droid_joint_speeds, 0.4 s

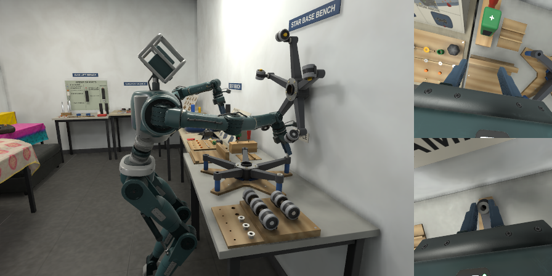R joints 82 14 -79 45 -115 69 33, 710 -149 122, 42 0 -91, -1 -100 0, 23. L joints 110 65 -92 106 -88 91 -139, 475 322 276, 28 0 -96, 0 -100 0, 64. Torso joints 344. Base. Camera 29 -1299 500, 19 95 -23, 98 -20 0

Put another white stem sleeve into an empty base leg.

[-0.01, 0.00, 0.00, 0.00, 0.00, -0.01, 0.00, 1.00, 0.00, 0.00, 0.00, 0.00, 0.00, 0.00, 0.00, 0.42, 0.000, 0.000, 0.000, 0.000]
